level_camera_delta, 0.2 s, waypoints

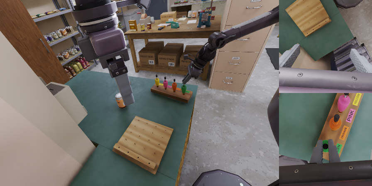R 209 519 671, -50 86 9, 17 0 98, 11. L -74 164 235, 0 100 0, 39 0 -92, 110. Base. Camera 677, -11 64 76, 99 17 0

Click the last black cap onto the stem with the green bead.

R501509499500500499489 L500500499500500500500 B500500500
